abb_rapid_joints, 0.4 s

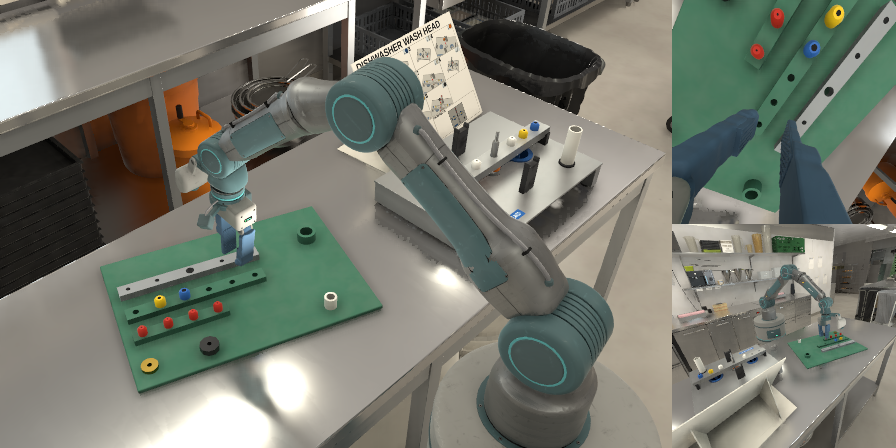R joints -28 46 83 -2 45 100, 620 304 99, 10 3 -100, 94 33 10, 33. Torso joints 278. Base. Camera -420 552 1041, 70 -32 -64, -42 -91 1
MoveAbsJ [-27.8,46.3,83.0,-1.8,44.8,99.5], vmax, fine, tool0;
g_MoveTo 33.0;
Set_torso [277.6];
Set_base [0.0,0.0,0.0];

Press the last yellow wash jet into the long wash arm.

MoveAbsJ [-35.4,54.0,70.0,-2.2,50.1,107.3], vmax, fine, tool0;
Set_base [0.0,0.1,0.0];
